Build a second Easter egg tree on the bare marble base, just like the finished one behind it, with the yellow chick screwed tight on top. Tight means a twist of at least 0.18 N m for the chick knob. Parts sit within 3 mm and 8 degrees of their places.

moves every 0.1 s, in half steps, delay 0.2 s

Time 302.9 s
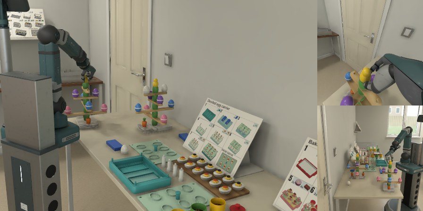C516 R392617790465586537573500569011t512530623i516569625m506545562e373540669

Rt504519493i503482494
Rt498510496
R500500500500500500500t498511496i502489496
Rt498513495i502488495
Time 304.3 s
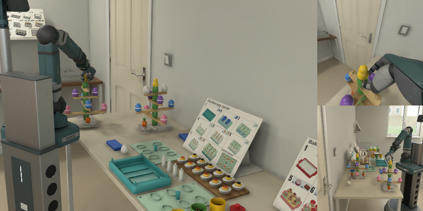C516 R392617789464585540575500567018t515523624i515571625m506543570e373540668

Ri500496500
hold
hold
hold
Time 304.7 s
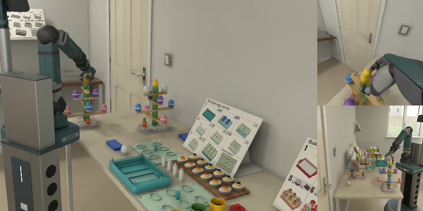C516 R392617790464584540575500566028t515517624i515578626m506543573e373540668

hold
R497494505489480481500
R496490511478458463500
R494490513473448456500
R491494509473444456500t500505500i500494500
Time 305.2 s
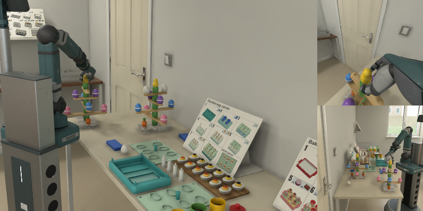C516 R392617790467587536571498570027t515517624i515576626m506543574e373540669

R489494508475440457500
R491496507478444461500i500494500
R495498505484464476500t500504500i500494500
R496500503t500499500i500494500
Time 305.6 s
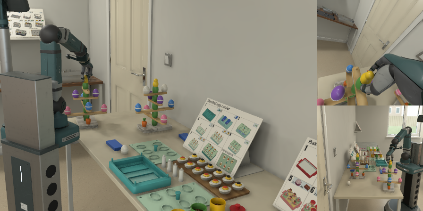C516 R391616791489599508535496594022t515520624i515572626m506543574e375540675

R498502500i500494500
Rt500509498i501490497m500500499
Rt502520496i503482494m500500497
Rt502528492i504475490
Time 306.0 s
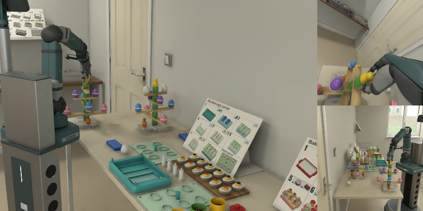C516 R391615791498600500520500598020t515520624i515567626m506543574e375540678

R500500498503508506500m500500497
R502500498504518512500i504474490m500500497
R504500497504524515500t503526492m500500497
R504500497507528519500m500500497
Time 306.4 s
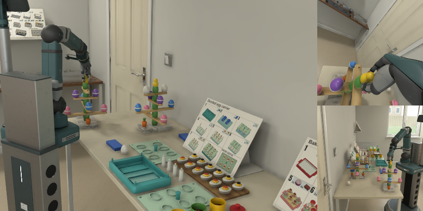C516 R391616791497600501522500598016t514523624i515566625m506543571e375540678

R506500497509530519500
R506500497509530519500t508526492m500500497
R507502495511530520500
R507502495511530520500t512526493m500500497
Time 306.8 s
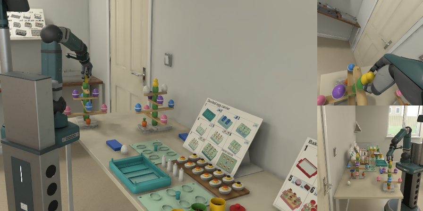C516 R391616791484599507540500592016t509524624i515566625m507543567e375540676

R507504493513528520500
R505506495513528520500t513525493m500501498
R505508493515526520500
R505508493517526520500t516525493m500501499
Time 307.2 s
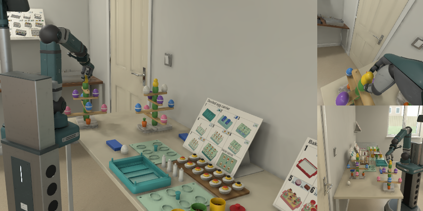C516 R391615791473594520558500581014t507525623i515566625m507543564e374539673

R505508495517522518500
R505508495514518514500
R506508497509512509500
Rt516525493i504475491
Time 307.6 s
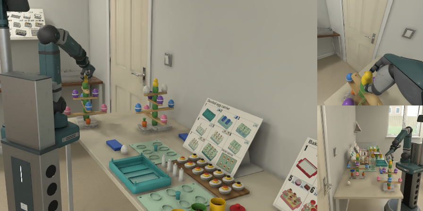C516 R391615791465587536572500570015t507525623i515566625m507545563e373540669

R504508499500502500500
hold
R500500500500500500500
hold
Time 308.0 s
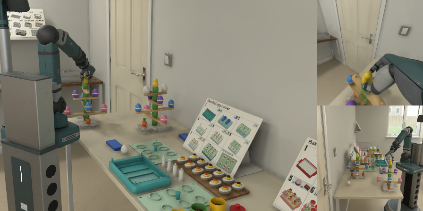C516 R391615790464584541574500567015t512525624i515566625m507545562e373540668

R502502502
hold
hold
hold
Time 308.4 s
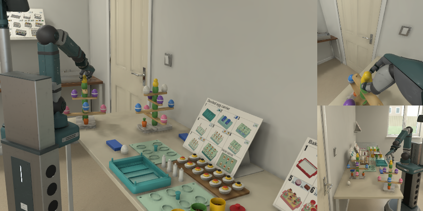C516 R390615790464584541574500567016t515523624i515564625m507545562e373540667

R500500502500500500500
Ri504478492
hold
hold
Rt507523493i503480493
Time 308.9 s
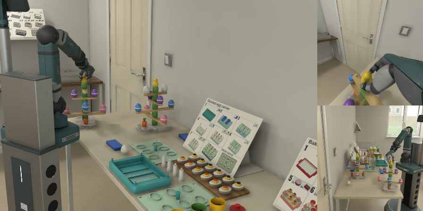C516 R390615790463584541574500567016t515523624i515564625m507545562e373540667

R502500502t503510498i501492498
Rt500499500i500501500
Rt500497500i500503500
Rt500496500i500504500
Rt501493500i500510500m500499504
Rt500494500m500498507
Rt500499500i500505500m500498507
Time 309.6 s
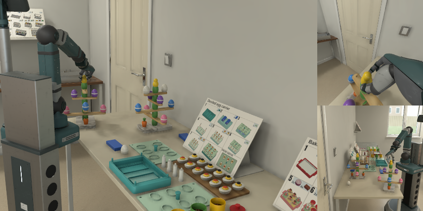C516 R390615790463584541574500567021t515520624i516568625m507545562e373540667

Rm500500506
Rm500501505
hold
Rt500501500
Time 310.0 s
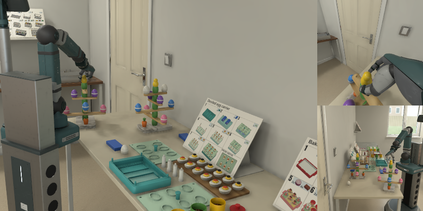C516 R390615790464584541574500567027t516516624i515576626m507542570e373540667

hold
R500500500500498498500i500501500
R503500504490484485500
R503502506479464467500
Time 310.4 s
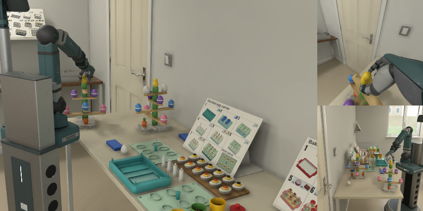C516 R390615790464584541574500567027t516517624i515576626m507543574e373540667

R499502508475450457500m500500501
R493500507475444455500i500496500
R491500506475442457500i500495500
R491502506475442459500i500495500
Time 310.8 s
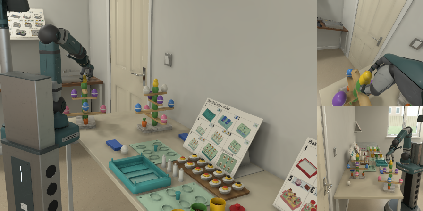C516 R391616791478596519552495585027t516517624i515576626m507543574e374539671

R492504503483458472500i500495500
Ri500495500
Ri500495500
Ri500495500
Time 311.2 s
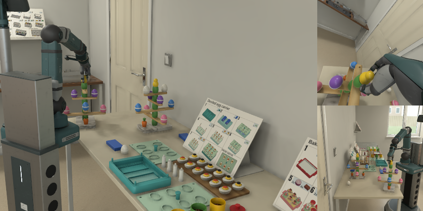C516 R390616791498600501519499598024t516517624i516570626m507543574e375540677

Ri500494500
Rt500506499i501495498m500500499
R500502500501506504500t501515498i502487496m500500497
R502502498502516510500t501523495i503479492
R504500497504524515500t502525494i504476491m500500497
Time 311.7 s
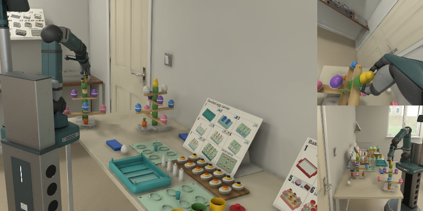C516 R390616791498600501519499598020t516519624i515566626m507544574e375540678

R504500497505528519500t503525493i504474490m500500497
R504500497507528519500m500500497
R504500497509528519500m500500497
R505500495511530520500t508525493m500500497
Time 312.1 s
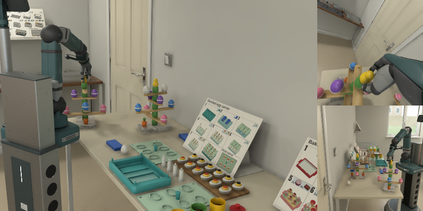C516 R390617791488599504534500594016t513523624i517565625m507544570e375540677

R505502495511530520500
R505502495513528520500t511524493m500500497
R505502495515528520500
R505504495515528520500t515523494m500500497
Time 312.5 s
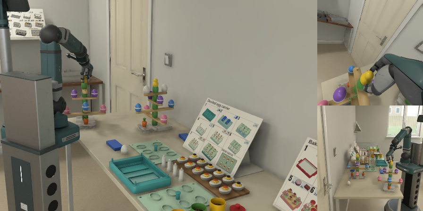C516 R390617791476596515553500585015t508524623i516565625m507544567e374539674

R505504495517526520500
R504504499517524518500t514524494i504476491m500501499
R504504499517520516500
R504504501511512508500t507526492i502479491
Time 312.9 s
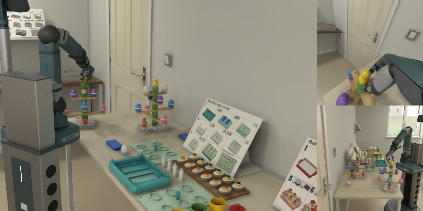C516 R390616790467589531568500573014t511524623i516562625m507544563e373540670

Rt499516494i500487494
Rt500514495
Rt499493503i498511505m499499505
R501498504500500500500t498497503i496509505m499499511
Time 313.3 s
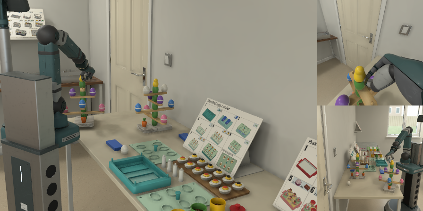C516 R391617790464584541574500567000t517538621i518548620m507545563e373540668

Rt498499503i495509504
Rt503503502i498505501
Rt504504501
Rt505506500
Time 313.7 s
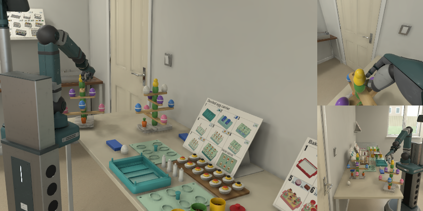C516 R391617790464584541574500567000t511535624i516556625m506543572e373540668

Rt504506500
Rt505505498i501494498
Rt506514495i503484494m500500497
R498500502t506518492i503479491
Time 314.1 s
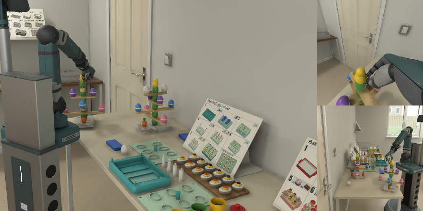C516 R391617790464584540574500567000t511541624i516559625m506544574e373540668

Rt506516494i503483494m500500497
Ri498486494m500500497
R500500498t504507497i495493496m500500497
Rt505507497i499489494m500500497
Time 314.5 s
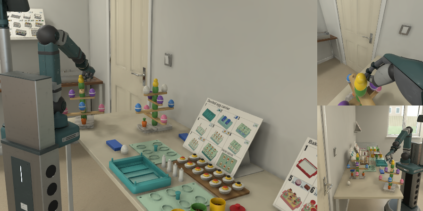C516 R391617790464584541574500567000t513553619i524546622m506544571e373540668

Rt509509496i503488493m501500497
Rt509510496i503487493
R500500500500500500500t508510495m500500497
Rt508510494i504488494m500500497
Rt507510494
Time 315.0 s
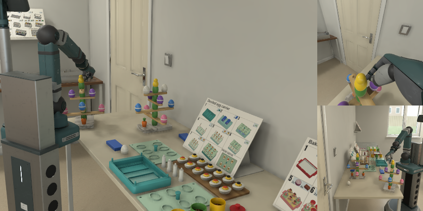C516 R391617790464584541575500567000t508554618i518545621m506546568e373540668

Rm500500497
Rt506509494i504489495
Rt505500499i504498500m500499500
Rt502481503i502516505m500500502
Rt499467504i501529506m500499505
Rt499466504i500530505m500500506
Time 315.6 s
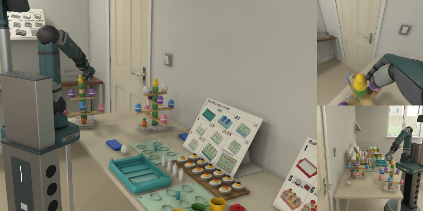C516 R391617790464584541575500566000t509552617i520545622m506546565e373540668

Rt503472504i499519502m500499505
Rt508481503i499507500m500499504
Rt509487502i498501499m500499503
Rt512492502i498499499m500499502
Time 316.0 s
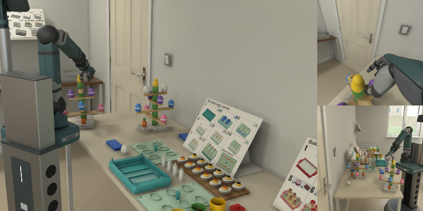C516 R391617790464584541575500567026t507519622i520576628m506545572e373540668

Rt511496502i497500499
Rt511500502i498500499
Rt510503501
Rt509505501
